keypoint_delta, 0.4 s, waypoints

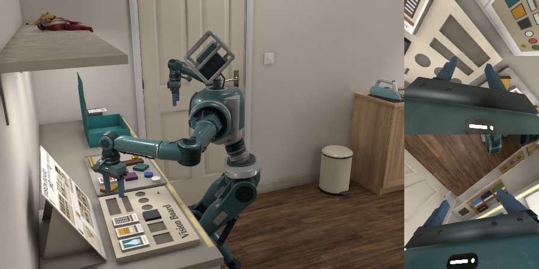R -159 563 2223, 0 100 0, -8 0 -100, 110. L -348 701 1372, 1 100 -1, -80 1 59, 65. Base. Camera 767, -1 33 95, 100 2 0

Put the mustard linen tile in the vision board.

R500500500 L444506635489501481511501522
